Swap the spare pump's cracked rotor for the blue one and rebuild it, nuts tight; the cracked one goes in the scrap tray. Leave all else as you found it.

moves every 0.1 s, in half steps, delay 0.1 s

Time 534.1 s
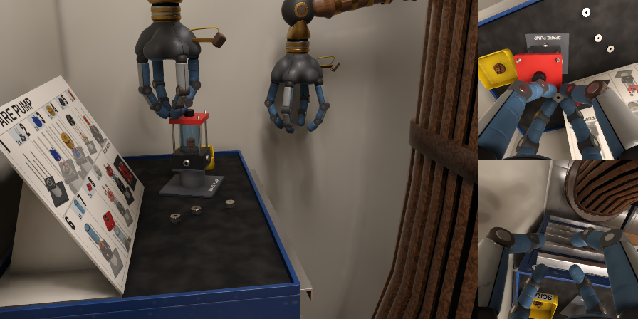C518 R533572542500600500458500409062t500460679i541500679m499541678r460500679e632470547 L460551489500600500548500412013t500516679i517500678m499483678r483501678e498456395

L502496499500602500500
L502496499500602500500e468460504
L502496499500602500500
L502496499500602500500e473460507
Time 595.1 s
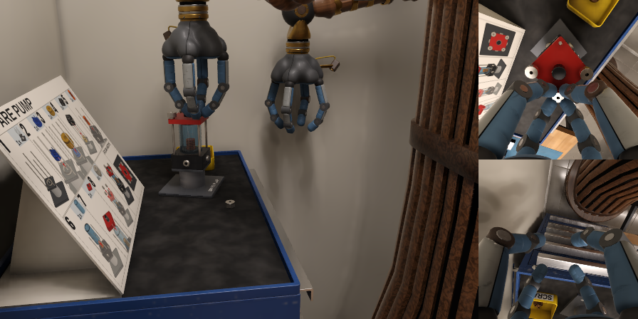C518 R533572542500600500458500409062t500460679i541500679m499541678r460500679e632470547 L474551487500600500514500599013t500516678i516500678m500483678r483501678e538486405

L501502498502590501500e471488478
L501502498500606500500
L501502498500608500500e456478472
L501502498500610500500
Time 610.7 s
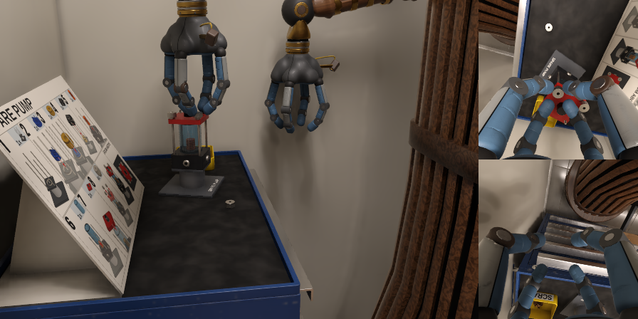C518 R533572542500600500458500409062t500460679i541500679m499541678r460500679e632470547 L474549487501600500473500404027t500523678i523500679m500477679r476500678e494450388

L504500499500394500500e546550500
L502500499500392500500
L502500499499390502500
L504500499499388502500e553552512
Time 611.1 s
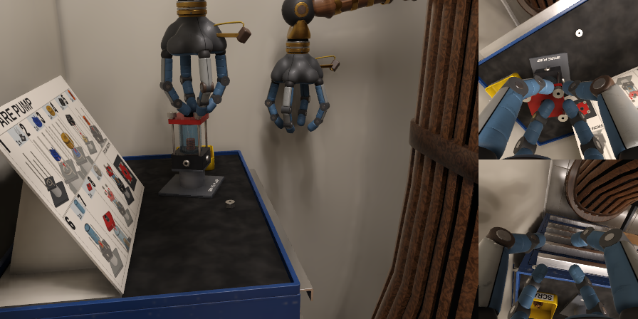C518 R533572542500600500458500409062t500460679i541500679m499541678r460500679e632470547 L474549487501600500552500415027t500523678i523500679m500477679r476500678e504462388

L504498499499388502500
L502498499499388502500e555546519
L502500499499388502500
L502500499499390502500e557540528
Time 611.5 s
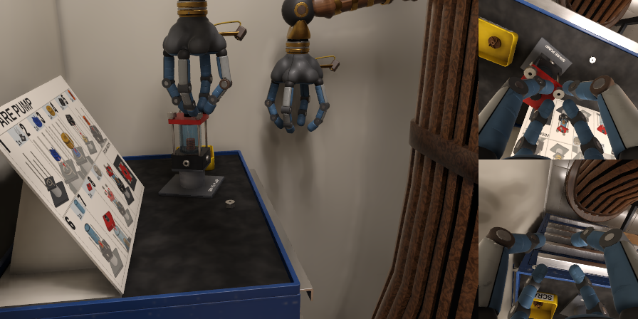C518 R533572542500600500458500409062t500460679i541500679m499541678r460500679e632470547 L474549487500600500600500495027t500523678i523500679m500477679r476500678e520475393

L504500499500390500500
L502500499499388502500e552532530
L502504499499388502500t500498500i497500500m500502500r502500500
L502506499499392502500t500496500i495500500m500505500r504500500e544524528
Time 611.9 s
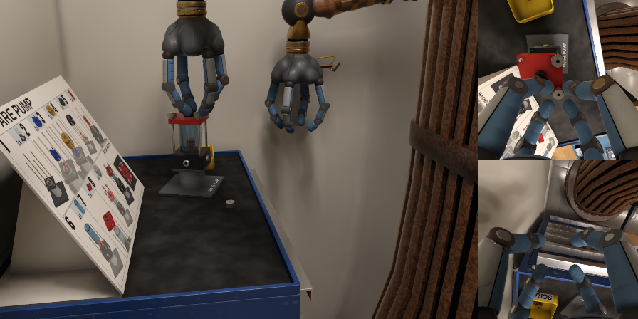C518 R533572542500600500458500409062t500460679i541500679m499541678r460500679e632470547 L474549487501600500569500572027t500523678i523500679m500477679r476500678e532483400

L504510499499396502500
L502506499499430502500t500496500i495500500m500505500r504500500
L502502499499474502500t500496500i495500500m500505500r504500500
Lt500496501i495500500m500505500r504500501
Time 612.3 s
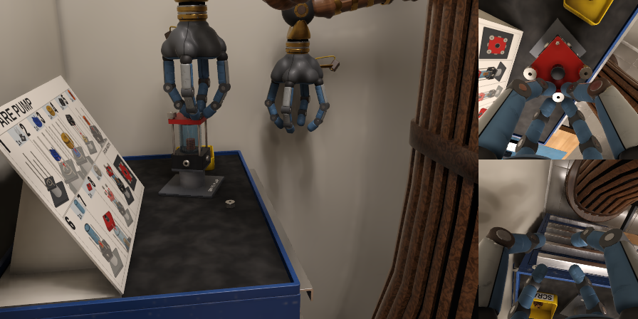C518 R533572542500600500458500409062t500460679i541500679m499541678r460500679e632470547 L474551487501600500516500599019t500519678i519500679m500481679r480500679e537486404

Lt500498500i499500499m500500499r505500500
L503500497500504500500t500498499i494500497m501506497r504500498
L502500499500538500500t500494495i489500493m501511493r510500493e485492488
L502500499500580500500t500490494i483500491m500517491r514499491
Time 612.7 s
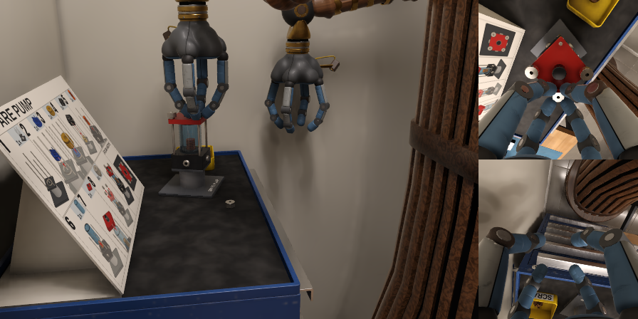C518 R533572542500600500458500409062t500460679i541500679m499541678r460500679e632470547 L474551487500600500519500598015t500517679i517500679m500482679r482501679e536485403

L502498499500602500500e460480471
L502496499500610500500m500515492
L502498499500612500500t500492495i485499492e449470468
L502498499501612498500i486500492
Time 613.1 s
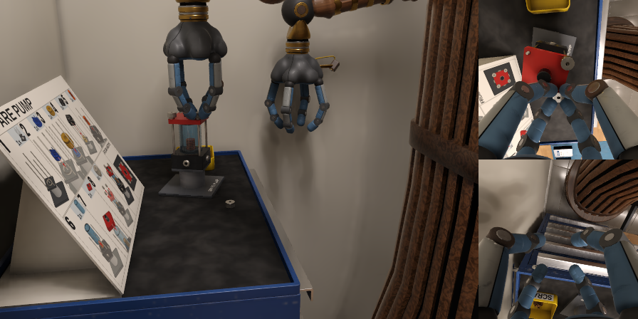C518 R533572542500600500458500409062t500460679i541500679m499541678r460500679e632470547 L474551487499600499576501565013t500517678i515500679m499484679r483501678e530482399

L503498497501612498500e440460469
L501498498501612498500
L501496498501612498500e438452477
L501496496501612498500
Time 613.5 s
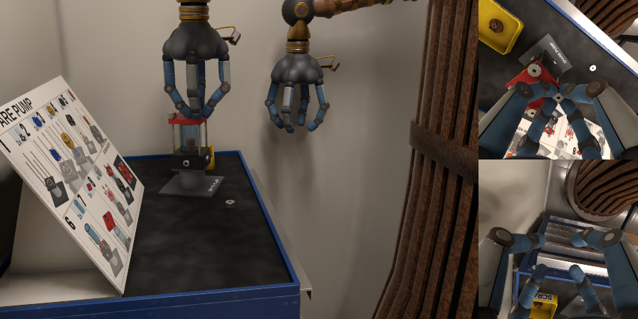C518 R533572542500600500458500409062t500460679i541500679m499541678r460500679e632470547 L474551487499600500599501486013t500517678i516501679m500484678r483501678e517474392

L501498498501612498500e440448486
L501498498500610500500
L501496498500610500500e444444493
L501498498501610498500m502513493
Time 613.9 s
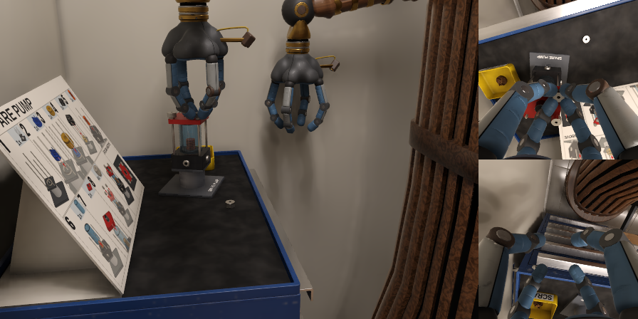C518 R533572542500600500458500409062t500460679i541500679m499541678r460500679e632470547 L474551487499600500554500416013t500517678i516501679m499484678r483501678e505463389

L501498498501608498500e449442505
L501496498500606500500
L501498498500606500500
L500498500500606500500e459448514
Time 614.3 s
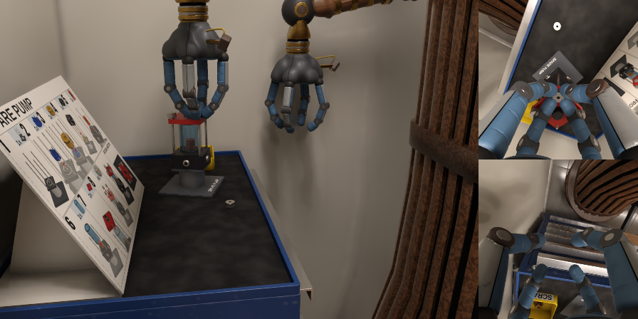C518 R533572542500600500458500409062t500460679i541500679m499541678r460500679e632470547 L474551487500600500475500403013t500517678i516501679m500484679r483500678e494451389

L500496500500604500500
L502496501500602500500
L502498501500602500500e468450518
L502498501500602500500
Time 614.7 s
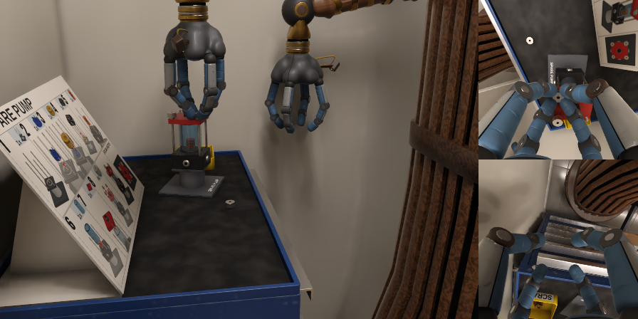C518 R533572542500600500458500409062t500460679i541500679m499541678r460500679e632470547 L474551487500600500414500450013t500517678i516500679m500483679r483501678e486440391

L502496501500602500500
L502496501500602500500t500493497i487500493m500512494r511500494e477458523
L502498501500602500500t500497498i495500497m500505497r505500497
L502498499500602500500t500501500i501500500m500499500r499500500e481460526
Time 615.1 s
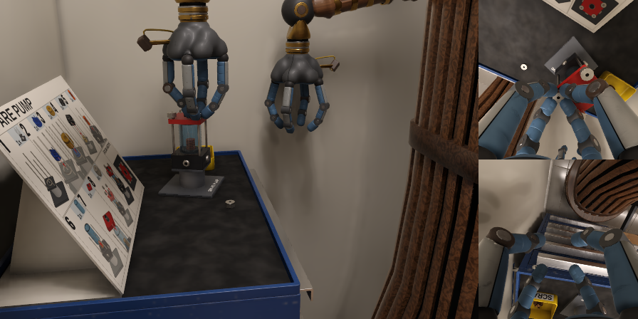C518 R533572542500600500458500409062t500460679i541500679m499541678r460500679e632470547 L474551487500600500403500525013t500517678i516501679m500483679r483500678e481430396

L502494499
L502492501502476501500t500501500i501500500m500499500r499499500
L502490499502420499500t500502500i501500500m501499500r499500500e512526480
L504490499500402500500t500504500i504500500m500497500r496500500e516532479
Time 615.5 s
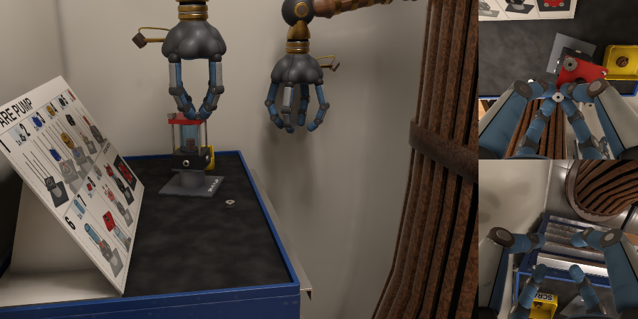C518 R533572542500600500458500409062t500459679i541500679m499541678r460500679e632470547 L474550487500600500417500556017t500518678i518500679m500481679r481500678e479426398

L503492497500398500500t500503500i504500499m500496499r497500500e520538480
L504496499500398500500e524542481
L502498499500398500500t500501500i503500500m500497500r498500500
L502498501499398502500t500502500
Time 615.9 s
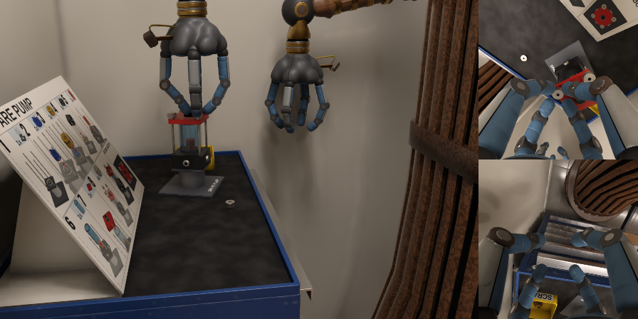C518 R533572542500600500458500409062t500460679i541500679m499541678r460500679e632470547 L474549487500600500404500474024t500521678i522501678m500478678r478500678e484437392

L502498499499398502500t500502500e528544487
L502500499500398500500t500502501
L502500499500396500500
L503500497500394500500i501499500e538550491
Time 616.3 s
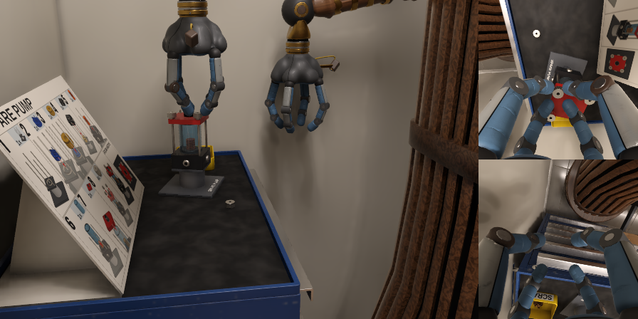C518 R533572542500600500458500409062t500460679i541500679m499541678r460500679e632470547 L474549487500600500442500419027t500523678i523501679m500476679r477500678e489444390

L503498497499394502500
L502498499499394502500
L504500501499394502500e545552502
L502500499499394502500
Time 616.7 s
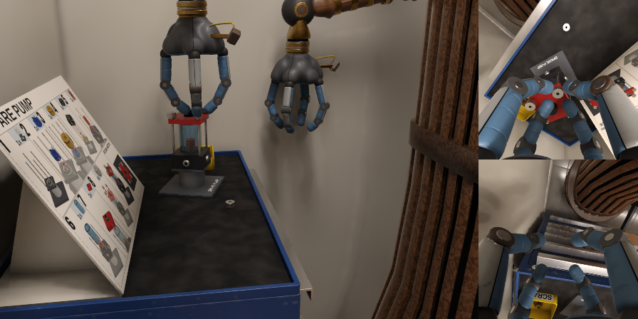C518 R533572542500600500458500409062t500460679i541500679m499541678r460500679e632470547 L474549487500600500529500404028t500524679i524500679m500476679r477500678e501459388

L502500499500392500500e550550507
L504500499500390500500
L502500499499388502500e556548515
L502498499499388502500
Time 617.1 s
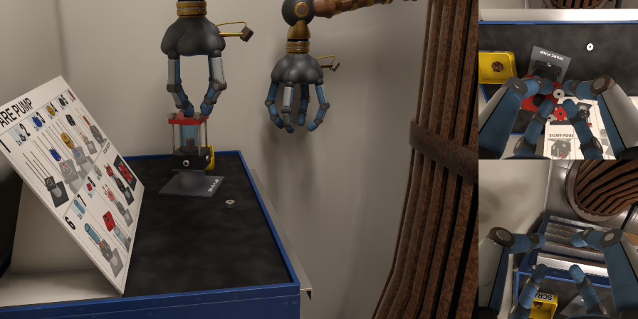C518 R533572542500600500458500409062t500460679i541500679m499541678r460500679e632470547 L474549487501600500585499448028t500524679i524500679m500476679r477500678e510467390

L502498499499390502500e556544521
L504500499499390502500
L504500499499388502500e554536529
L502502499499388502500
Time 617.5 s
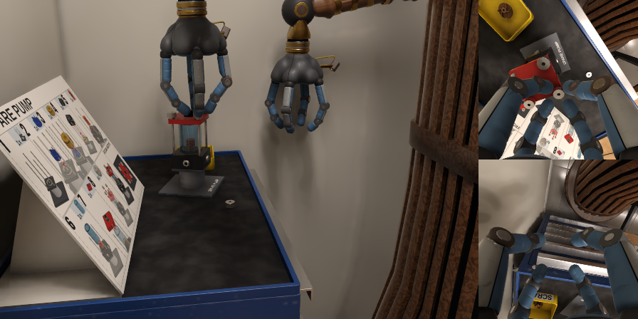C518 R533572542500600500458500409062t500460679i541500679m499541678r460500679e632470547 L474549487501600500595499530028t500524679i524500679m500476679r477500678e523478395

L502504499499390502500t500496500i496500500m500504500r503500500e548528529
L503508497499392502500t500495500i496500500m500505500r504500500
L502510499499402502500t500495500m500505500
L502506499499440502500t500495500i495500500m500506500r504500500
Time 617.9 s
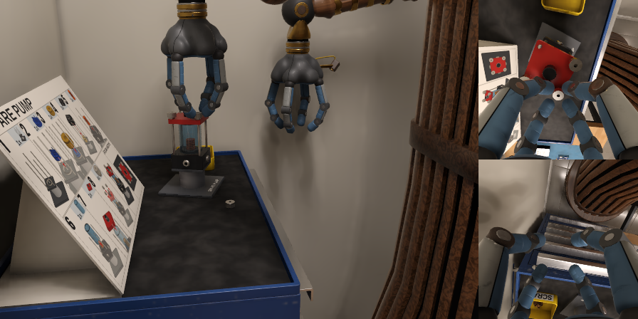C518 R533572542500600500458500409062t500460679i541500679m499541678r460500679e632470547 L474550487501600500540500592023t500521679i521500679m500479679r479500679e534484402

L502500499499480502500t500495500i495500500m500506500r504500500
L502498499t500499500m500501499r504500500
Lt500497498i497500498m500505497r503500498
L502500499500508500500t500494496i492500495m500511494r508500495e491496494
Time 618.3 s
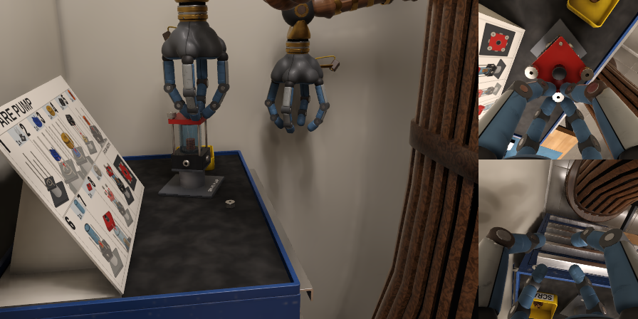C518 R533572542500600500458500409062t500460679i541500679m499541678r460500679e632470547 L474551487500600500514500599016t500518680i518500680m500482680r481500679e537485404

L502500499500544500500t500490494i487500492m500516492r513500492e479490484
L502498499500584500500t500491495i488500493m500515492r512500493
L502498499500604500500i489501494m500514493r511499494e460478473
L502498499500610500500t500492496m501513493
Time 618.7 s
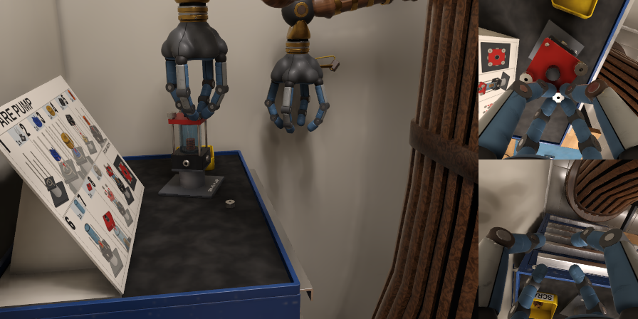C518 R533572542500600500458500409062t500460679i541500679m499541678r460500679e632470547 L474551487500600500546500589014t500517678i517499678m499483679r482501678e534484401

L502496499501612498500i490502495e447468467
L502498499501612498500i492505496m503512494r510496495
L503498497501612498500i493507496m505512493e439460471
L502498499501610498500
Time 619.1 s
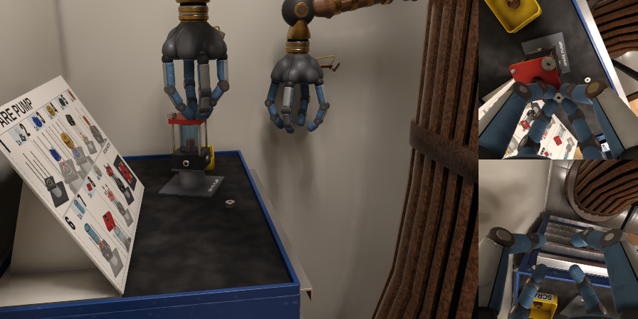C518 R533572542500600500458500409062t500460679i541500679m499541678r460500679e632470547 L474551487499600500599501514013t500517678i516498678m498483679r482502678e519475393

L501498498501610498500e439452480
L502496499501610498500
L502498499500610500500i491502495m503511494r509496495e442446486
L502498499500612500500
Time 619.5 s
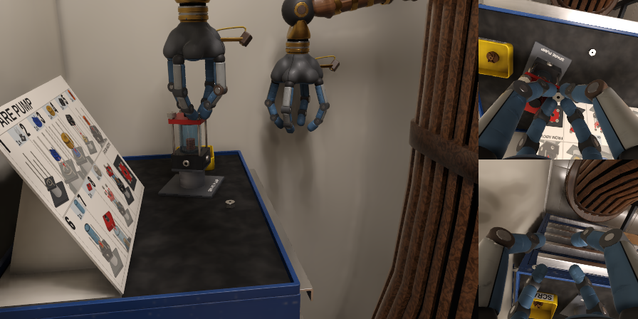C518 R533572542500600500458500409062t500460679i541500679m499541678r460500679e632470547 L474551487500600500583500444014t500517679i517500678m500483679r483501678e510467390

L502498499501610498500
L502498499501608498500i490503495m506509496e448446501
L502498499501606498500
L502498499500606500500m504511495r508499496
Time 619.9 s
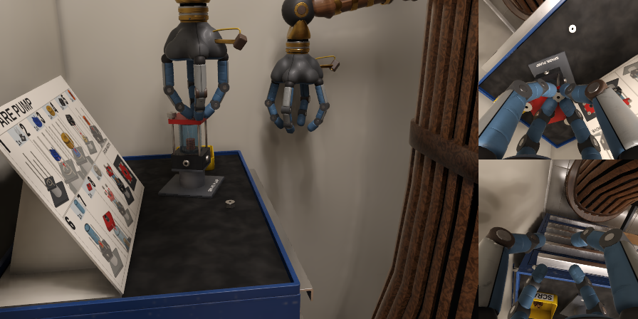C518 R533572542500600500458500409062t500459679i541500679m499541678r460500679e632470547 L474551487499600500514500401014t500517679i517500678m500483679r483499677e498456388

L502498499500606500500e458446511
L502498499500606500500
L502498499500606500500
L502498499500604500500m502511494r507500496e466450518
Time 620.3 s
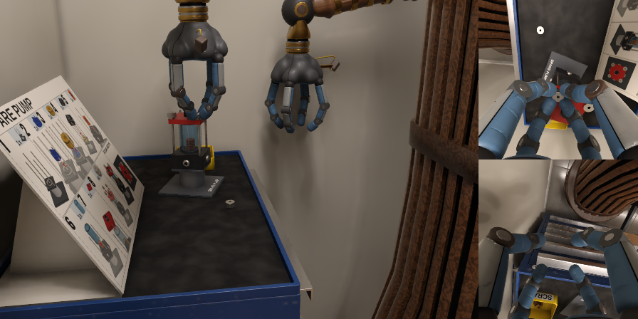C518 R533572542500600500458500409062t500460679i541500679m499541678r460500679e632470547 L474551487500600500438500422014t500517679i517501679m501483679r484499677e489444390

L503498497498602499500
L503498497498602499500
L501498498500602500500
L501498498500600500500e478456521
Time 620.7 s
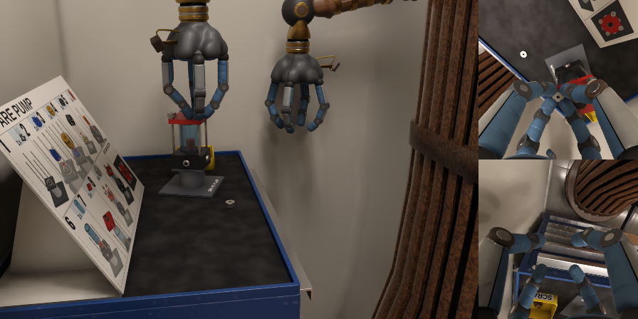C518 R533572542500600500458500409062t500460679i541500679m499541678r460500679e632470547 L474551487500600500400500499014t500517679i517500679m500483679r484499677e481432395

L501498498500600500500i489501494m503511494r507501497
L501498498500602500500
L501498498500600500500e484464523
L501498498500598500500
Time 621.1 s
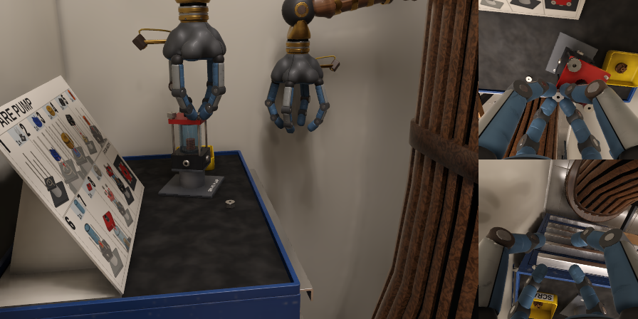C518 R533572542500600500458500409062t500460679i541500679m499541678r460500679e632470547 L474551487500600500421500562014t500517679i517500678m500483679r483500678e478425399

L501498498500578500500
L502498499500540500500e494482509
hold
hold
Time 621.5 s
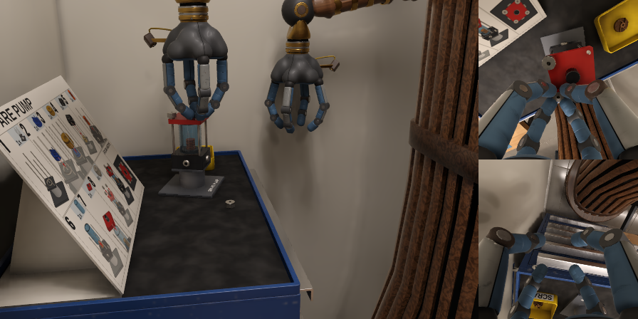C518 R533572542500600500458500409062t500460679i541500679m499541678r460500679e632470547 L474551487500600500465500594013t500517679i517500678m499484679r483500678e476419403

hold
Lt500495498i494501497m503506497r504500498
L502492499t500499500i499500500m500501500r501500500
L502468499t500501500i501500500m500499500r499500500
L508446492500494500500t500500499i500500499m500500499r501500500
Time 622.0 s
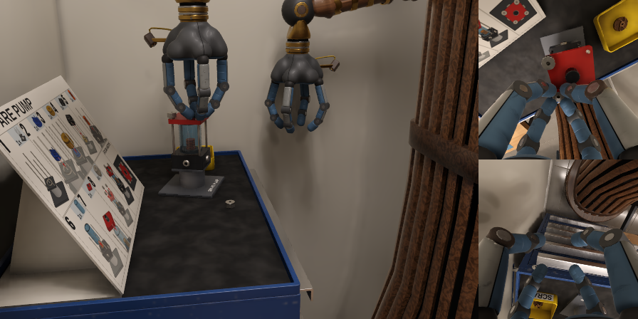C518 R533572542500600500458500409062t500460679i541500679m499541678r460500679e632470547 L474551487500600500465500594015t500518679i517499679m500483679r482500678e476419403

L529452460500466500500t500502500i502500500m500497500r498500500
L556474430500438500500t500507500i507500500m500492500r492500500e507498419
L563502420500422500500i507500501r493500500e519526412
L557530426501412498500e534558418
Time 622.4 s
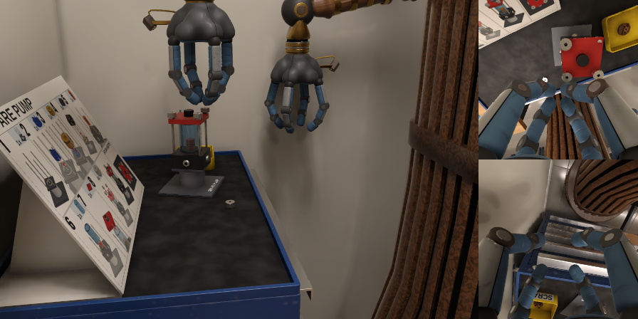C518 R533572542500600500458500409062t500460679i541500679m499541678r460500679e632470547 L480542479499600500443500582019t500520679i519500678m500481679r481500678e475415392

L547552440501412498500t500502500e543574431
L530562467500428500500e543576462
L513568489498442499500
L507570498498446499500
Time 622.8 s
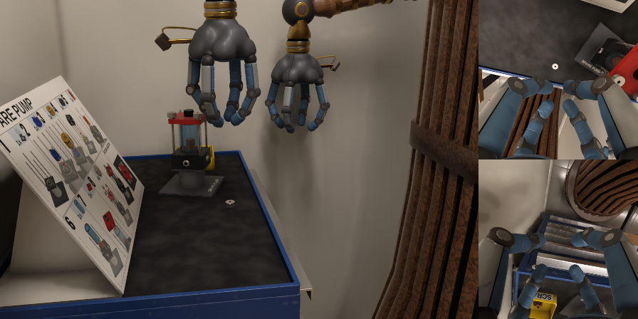C518 R533572542500600500458500409062t500460679i541500679m499541678r460500679e632470547 L489552467500600501406500534029t500524679i524500679m500475679r476500678e484429377

L505574497499444502500
L506590493499434502500
L508600492499432502500
L508584494501452502500
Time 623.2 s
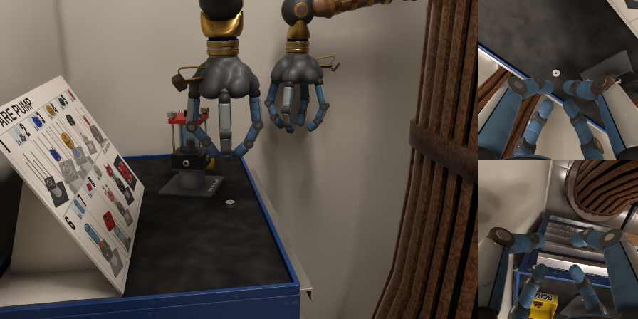C518 R533572542500600500458500409062t500460679i541500679m499541678r460500679e632470547 L490569466501600500401501489029t500525679i524500679m500475679r476500678e494446376

L503562495501476502500
L501548498501490502500
L502540501
L502520501
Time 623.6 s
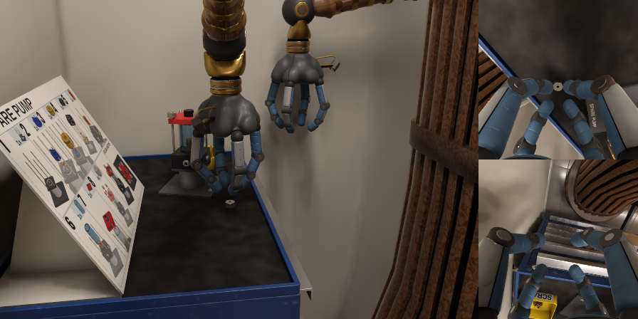C518 R533572542500600500458500409062t500460679i541500679m499541678r460500679e632470547 L491585465500600500406500465029t500525679i524500679m500475679r476500678e503458379

L502504499
Lr499500501
hold
hold
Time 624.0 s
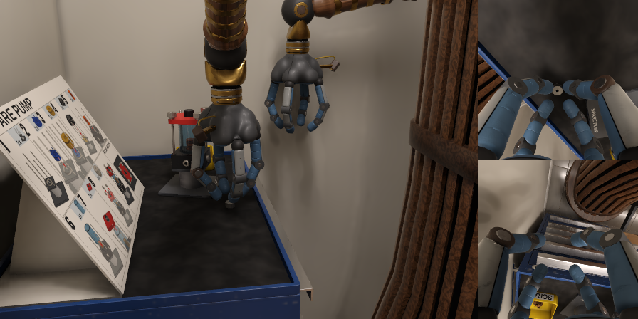C518 R533572542500600500458500409062t500460679i541500679m499541678r460500679e632470547 L491588465500600500406500465029t500525679i524500679m500475679r475500679e504459380

L504510499
L504520499
L504522499
L504518499t500497500i497500500m500503500r504500500
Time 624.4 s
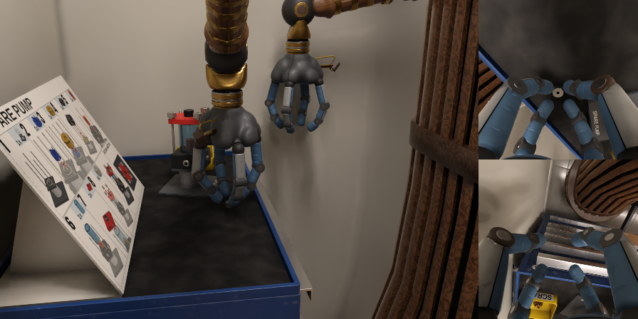C518 R533572542500600500458500409062t500460679i541500679m499541678r460500679e632470547 L491590465500600500406500465029t500525679i524500679m500475679r475500679e505460381

L504512499500498500500t500495500i495500500m500505500r506500500
L502502499500496500500m500505500
L501498498500496500500t500495500i495500500m500506500r506500499
Lt500495500i495500500m500506500r506500499
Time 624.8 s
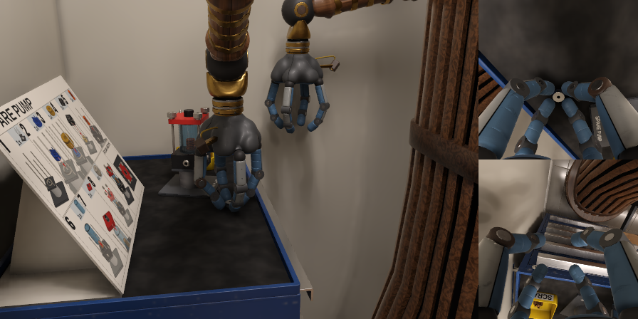C518 R533572542500600500458500409062t500460679i541500679m499541678r460500679e632470547 L491593465500600500407500464022t500520679i520500679m500479679r479500679e506462382

Lt500495500i495500500m500506500r506500500
Lt500499499i498500499m500502499r501500499
L502496499t500496497i493501496m500507495r507499496
L502474499t500492495i488501492m500513492r512499492
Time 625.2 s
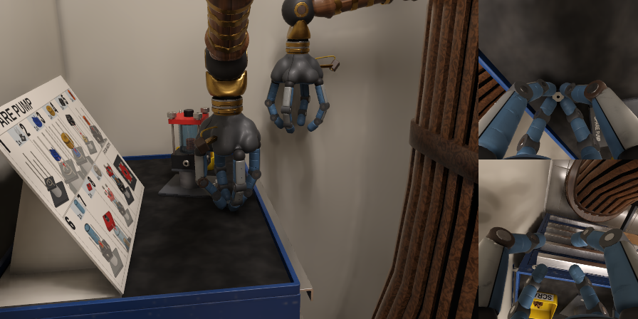C518 R533572542500600500458500409062t500460679i541500679m499541678r460500679e632470547 L491593465500600500407500463015t500517680i518499680m500482680r483501680e506462382

L502446499500492500500t500490494i485500491m500516491r515499491
L502424501500462500500m501514492e498486462
L502414501500432500500t500491495
L500416500500408500500
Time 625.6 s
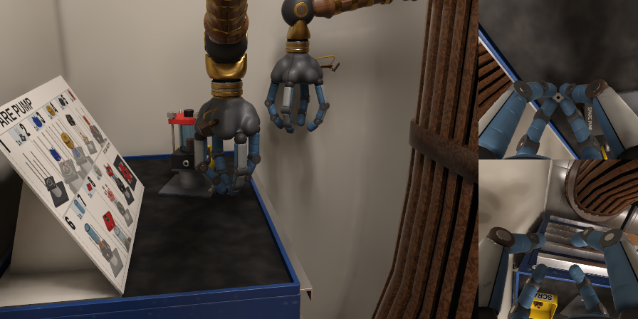C518 R533572542500600500458500409062t500460679i541500679m499541678r460500679e632470547 L491582466500600500412500452013t500516678i516499678m499484678r484501678e505459377

L501424502500396500500
L501430502500392500500
L499432502498390499500
L499432504499390498500
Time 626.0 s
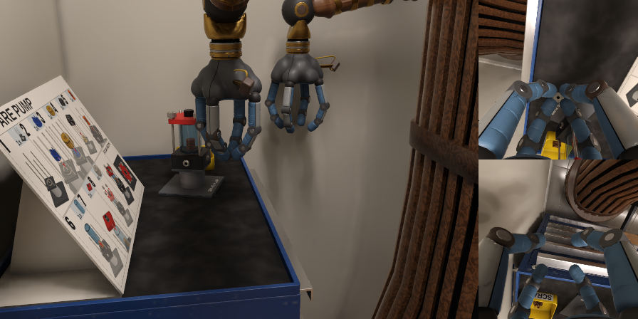C518 R533572542500600500458500409062t500460679i541500679m499541678r460500679e632470547 L491565466499600501468500405013t500516678i516499678m500484678r484500678e516466369

L500432506500390500500
L498436508500390500500
L495444511498392499500e564548546
L489454520498392499500e558546563
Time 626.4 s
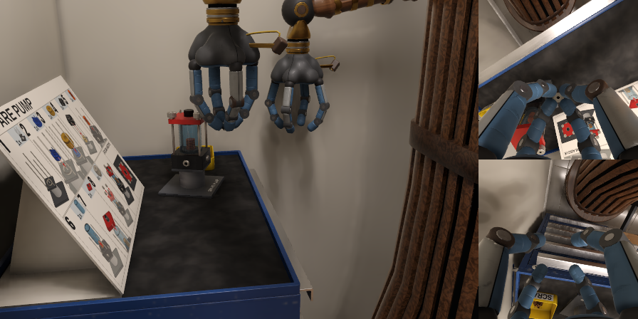C518 R533572542500600500458500409062t500460679i541500679m499541678r460500679e632470547 L490551467500600501549501413013t500516678i516499678m500484678r484500678e532477372

L483462526498392501500e553544579
L479474532498398501500e542534582
L478486536499406502500e523520575
L478494537499414502500e504510561
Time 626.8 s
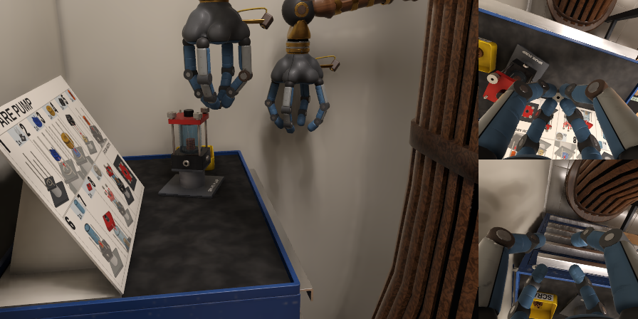C518 R533572542500600500458500409062t500460679i541500679m499541678r460500679e632470547 L485542472501600500597500474013t500516678i516499678m500484678r484500678e543486387

L476496535499422502500e491502549
L476498537499424502500e483496541
L476500537501424502500e478494537
L473500540501420502500e475492539
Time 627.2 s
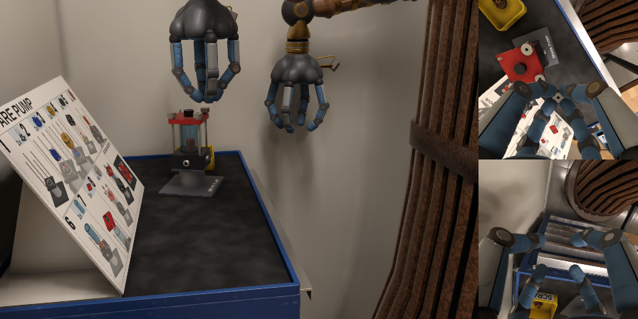C518 R533572542500600500458500409062t500460679i541500679m499541678r460500679e632470547 L480541481501600499594500535013t500516678i516499678m500484678r484500678e541487399

L472498542501414502500e473488540
L469498546501410502500e470486542
L469500546501408502500e470484544
L469500547502408501500e469484546
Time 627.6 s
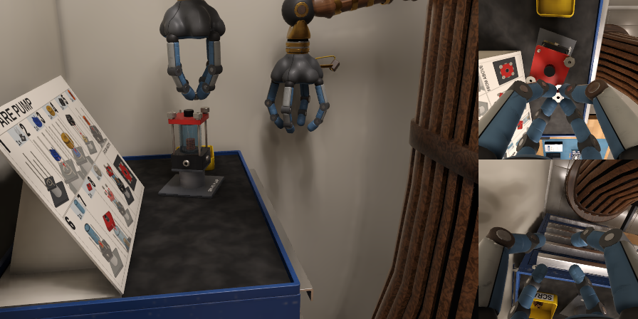C518 R533572542500600500458500409062t500460679i541500679m499541678r460500679e632470547 L473541490500600499553500585013t500516678i516499678m500484678r484500678e534484408

L467498547501408502500e471482546
L472502542501416502500e476484543
L479508532501434502500
L486510521501456502500
